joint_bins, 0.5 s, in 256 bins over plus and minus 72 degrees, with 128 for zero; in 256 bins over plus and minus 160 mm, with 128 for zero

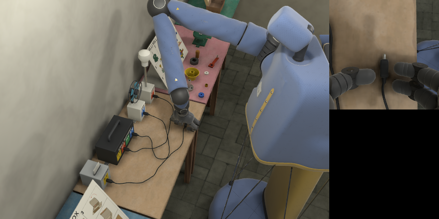R joints 106 19 -133 133 -67 -1 37, 461 -183 9, -12 -31 -94, -93 36 0, 26, tips 0 -25 159, 15 24 160, -15 24 160. Torso joints 687. Base. Camera 555 1101 1501, 1 -69 -73, -100 -2 0

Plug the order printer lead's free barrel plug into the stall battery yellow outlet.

128 128 128 128 128 128 128 27 128 132 128 128 124 128 128 124 128 128 128 128 128
